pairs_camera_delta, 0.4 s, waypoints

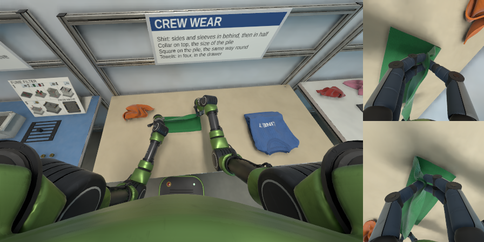R 130 -61 963, 0 49 87, 55 72 -41, 0, tips 0 -8 144, 12 8 146, -12 7 146. L -161 7 952, -4 9 100, -38 -92 7, 0, tips 0 10 144, 12 -3 145, -12 -2 145. Base. Head 0 60. Camera 1703, 0 -49 -87

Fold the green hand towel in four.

R: position x=+2 y=+25 z=+12 rotation rx=+0.1 ry=+0.0 rz=+0.1 thumb thumb_x=+0 thumb_y=+32 thumb_z=-22 index index_x=+0 index_y=-26 index_z=-15 middle middle_x=+0 middle_y=-26 middle_z=-14 | L: position x=+2 y=+22 z=+9 rotation rx=+0.4 ry=+0.0 rz=+0.0 thumb thumb_x=+0 thumb_y=-31 thumb_z=-20 index index_x=+0 index_y=+24 index_z=-15 middle middle_x=+0 middle_y=+23 middle_z=-15 | base forward=+0 left=+0 turn_left=+0.0
